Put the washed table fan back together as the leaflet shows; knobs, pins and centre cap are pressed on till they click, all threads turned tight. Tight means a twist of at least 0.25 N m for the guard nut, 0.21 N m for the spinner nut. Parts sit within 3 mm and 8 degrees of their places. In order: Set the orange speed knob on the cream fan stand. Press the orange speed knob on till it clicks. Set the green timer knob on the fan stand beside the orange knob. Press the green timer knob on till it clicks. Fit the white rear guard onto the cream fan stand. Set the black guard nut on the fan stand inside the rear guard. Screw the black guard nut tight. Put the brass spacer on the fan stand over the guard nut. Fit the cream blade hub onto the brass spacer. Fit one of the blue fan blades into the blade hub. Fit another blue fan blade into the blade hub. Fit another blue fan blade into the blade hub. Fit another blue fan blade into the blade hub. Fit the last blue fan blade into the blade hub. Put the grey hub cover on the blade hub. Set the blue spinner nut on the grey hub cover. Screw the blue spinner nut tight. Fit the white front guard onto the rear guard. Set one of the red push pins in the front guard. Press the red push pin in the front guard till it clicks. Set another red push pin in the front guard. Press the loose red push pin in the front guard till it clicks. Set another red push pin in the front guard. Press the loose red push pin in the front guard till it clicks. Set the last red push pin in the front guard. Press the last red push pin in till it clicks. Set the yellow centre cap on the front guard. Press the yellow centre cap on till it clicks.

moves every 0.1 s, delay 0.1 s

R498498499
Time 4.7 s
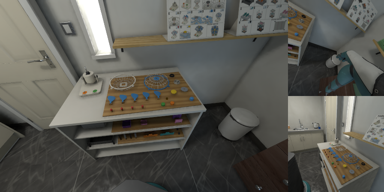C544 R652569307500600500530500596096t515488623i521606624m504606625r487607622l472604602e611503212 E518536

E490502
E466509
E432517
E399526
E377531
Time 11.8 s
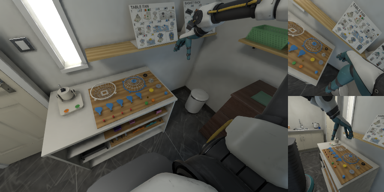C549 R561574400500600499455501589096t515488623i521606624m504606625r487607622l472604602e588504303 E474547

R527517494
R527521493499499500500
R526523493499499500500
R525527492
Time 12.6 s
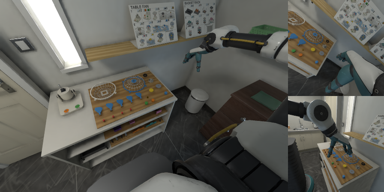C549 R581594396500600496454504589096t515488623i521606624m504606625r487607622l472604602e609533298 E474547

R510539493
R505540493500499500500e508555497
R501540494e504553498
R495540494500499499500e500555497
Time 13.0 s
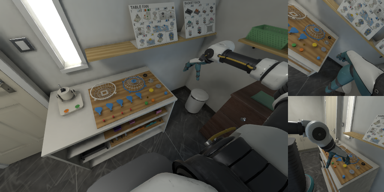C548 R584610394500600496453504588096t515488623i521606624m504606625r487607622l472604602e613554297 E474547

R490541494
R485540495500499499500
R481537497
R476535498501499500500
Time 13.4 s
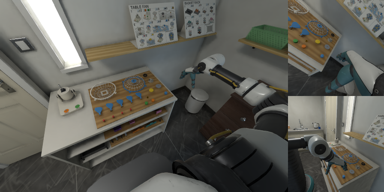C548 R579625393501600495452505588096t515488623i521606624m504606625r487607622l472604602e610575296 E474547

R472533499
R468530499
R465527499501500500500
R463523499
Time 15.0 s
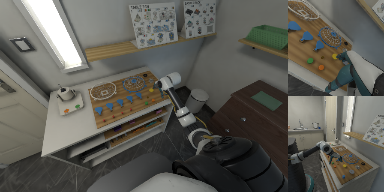C548 R531647391501600499453501588096t515488623i521606624m504606625r487607622l472604602e566620297 E474547

R483496498
R488497498
R492498498
R496498498
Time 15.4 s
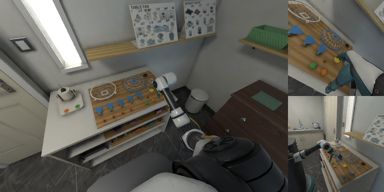C548 R525647391501600500453501588096t515488623i521606624m504606625r487607622l472604602e558622297 E474547

hold
hold
R499498499
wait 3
R499498498
R499496498
hold
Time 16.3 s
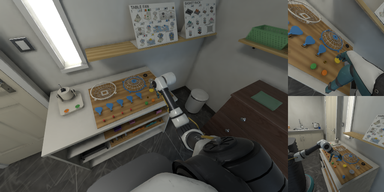C548 R525647391501600500453501588096t515488623i521606624m504606625r487607622l472604602e558622297 E474547

R499497498
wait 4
Ri501500500r500489501l500498501
Ri502500500m501500500r500458494l502476507
Ri502500500m502500500r502437467l506446496
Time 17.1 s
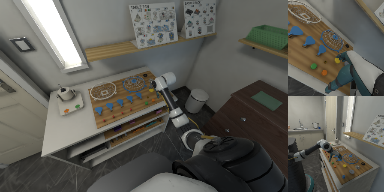C548 R525646391501600500453501588096t515488623i522605624m504606625r487600622l472602603e558622297 E474547

Rm502500500r503449447l507439468
Rr502476456l505461455
Rr501496479l501489465
Rl500501483
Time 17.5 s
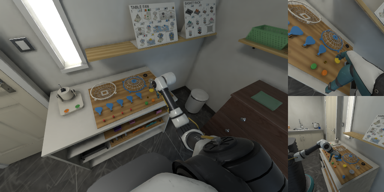C548 R525646391501600500453501588096t515488623i523606624m506606625r490540574l479538577e558622297 E474547

Rt500501500i501499500m500499500r500501495
R500505499t500512501i501485501m500488500r500501496l501500497
R502517499500501501500i500485501
R502522499t500514501i500487500m500488500
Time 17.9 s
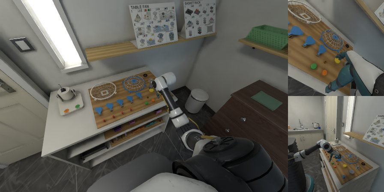C548 R525648391500600500453500588089t515494624i524596626m506600625r490540567l479539560e558623297 E474547

R502516499t500512500i500488500m500488500
R500506499501500500500t500513500i500488500m500488500
R500502499t500513500i500488500m500488500
R500502498t500511500i500495500m500488500
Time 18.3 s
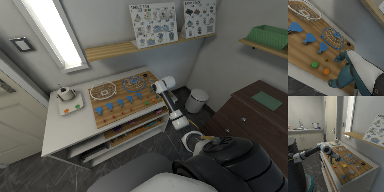C548 R525654391500600500454500589057t515510624i524580625m506584625r490540566l479539560e558624295 E474547

R500502498t500503500i500495500m500495500
R500503499t500502500m500495500
R500502499t500499500i500499500m500499500
R500502499t501515498i499493499m500492498r500500498l500500498
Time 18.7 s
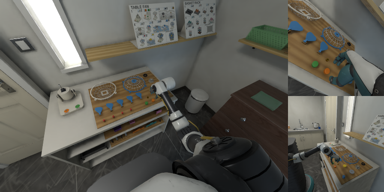C548 R525655391500600500454500589044t515517624i524574625m506576625r490540566l479539560e558624295 E474547

R500501499t500501500i500499500m500499500r500500499l500500499
R500502499t501515497i499493499m500493498r500500498l500500499
R500502499t499495501i500503501m500503501r500500501l500500501
hold
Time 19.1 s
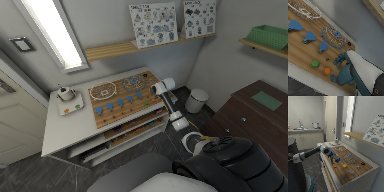C548 R526656391500600500454500589028t516527623i523570625m506570624r490540565l479539559e558624294 E474547

R500501499
hold
R500501498
R499500498
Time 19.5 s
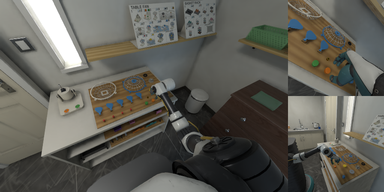C548 R526657391500600500454500589039t515520625i523574626m506574625r490540566l479539560e558624294 E474547

R499501499
hold
R500500499
hold
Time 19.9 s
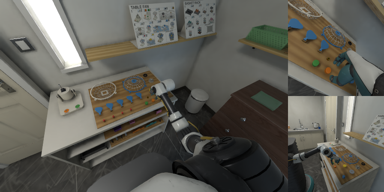C548 R526658391500600500454500589039t515520625i523574626m506574625r490540566l479539560e558624294 E474547

R500500498
hold
hold
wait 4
R498508501
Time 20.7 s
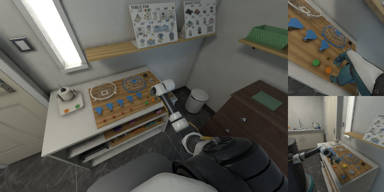C548 R526659391500600500454500589039t515520625i523574626m506574625r490540566l479539560e558625294 E474547

R496518503
R496524503
R496522503
R498519501
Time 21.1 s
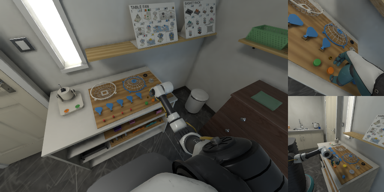C548 R525667392500600500454500589039t515520625i523574626m506574625r490540566l479539560e555625294 E474547

R499516500
R500510499
hold
hold
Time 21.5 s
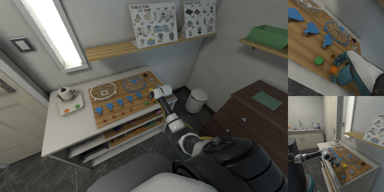C548 R525672392500600500454500589039t515520625i523574626m506574625r490540566l479539560e553625293 E474547

Rt500507500i500493500m500495500
hold
Rt500507500i500493500m500495500
Rt500506500i500493500m500495500
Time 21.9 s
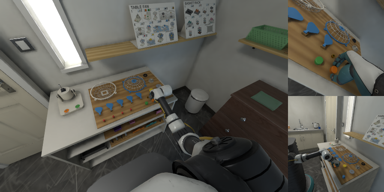C548 R525672392500600500454500589027t515526625i523567626m506570625r490540566l479539560e553625293 E474547

Rt500505500i500493500m500495500
Rt500500499i500498499m500495500
Rm500495500
Rt501500499i500499499m500495500
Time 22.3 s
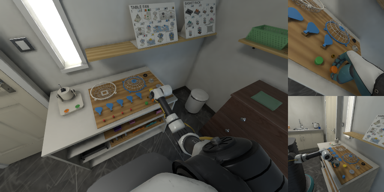C548 R525671392500600500454500589023t514526624i524564626m506564626r490540566l479539560e553625293 E474547

Rm500495500
Rt501505499i500498499m500499499
Rt500510498i499496499m500498498r500501498l500500498
Rt500515496i499494498m500496497r500500497l501500497
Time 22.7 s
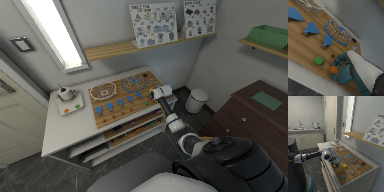C548 R525671392500600500454500589021t515526624i524563625m506562626r490540566l479539560e553625293 E474547

Rt500513497
Ri499493498m500495498r500500497l501501497
Rr500500497
Rr500500497l500500498
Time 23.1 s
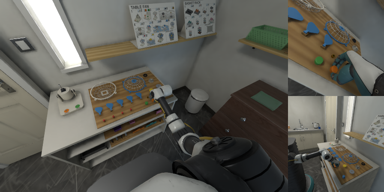C548 R525671392500600500454500589019t515528624i524563625m506562625r490540562l479540556e553625293 E474547

Rr500500497l500500498
hold
R499493498r500501497l500501498
R499485498
R499473499
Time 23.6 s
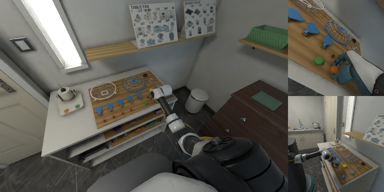C548 R524670392500600500454500589019t515528624i523563625m506562625r490541558l479541553e554625293 E474547

R499464499r499501499l500501499
R496463503500504500500
R491470507500511500500
R485483514500519500500r500501499l500501499
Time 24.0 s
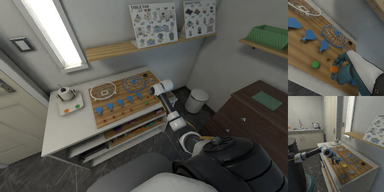C548 R523658393500600500459499591019t515528624i523563625m506562625r490542557l478542552e553624296 E474547

R480494520500526500500
R477501523500529500500
R477504522500529500500
R481503516501522500500
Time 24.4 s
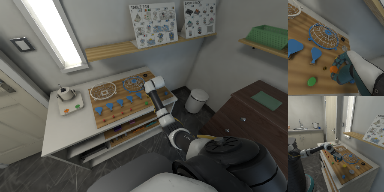C549 R516657401499600500492500600019t515528624i523563625m506562625r490542556l478542551e537622300 E474547

R489500509501513500500
R497499502
hold
hold
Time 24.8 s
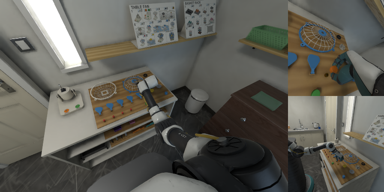C549 R513658404499600501503499600019t515528624i523563625m506562625r490542556l478542551e532620302 E474547

hold
hold
B501502503
B504508512
B509516526
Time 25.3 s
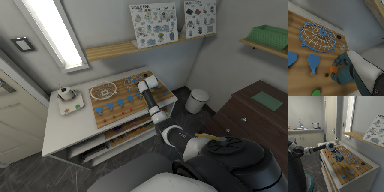C548 R513658404499600501503499600019t515528624i523563625m506562625r490542556l478542551e532620302 E474547

B514525540
B519533553
B522541563
B524546571
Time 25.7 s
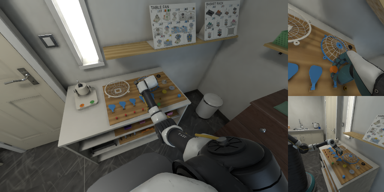C548 R512658404499600501503499600019t515528624i523563625m506562625r490542556l478542551e534620301 E474547

B525549576
B526551580
B526551580
B524549576
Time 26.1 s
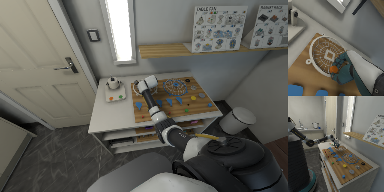C549 R513658403499600500503500600019t515528624i523563625m506562625r490542556l478542551e537620300 E474547

B523546571
B521541564
B518534554
B514525541
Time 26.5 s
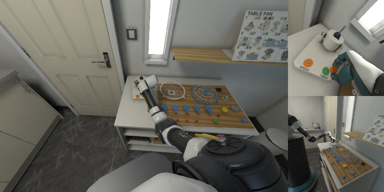C549 R514658403499600501503499600019t515528624i523563625m506562625r490542556l478542551e537620300 E474547

B509517527
B505508514
hold
hold
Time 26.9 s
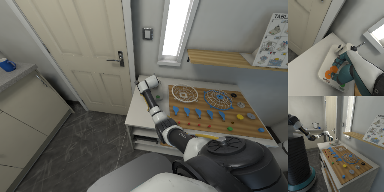C548 R514658404499600501503499600019t515528624i523563625m506562625r490542556l478542551e534620302 E474547

hold
hold
hold
hold
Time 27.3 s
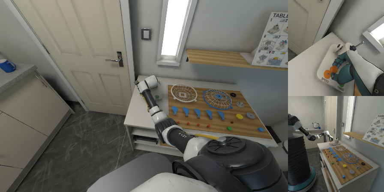C549 R513658404499600501503499600019t515528624i523563625m506562625r490542556l478542551e532620302 E474547

hold
hold
R503505495
R504511491
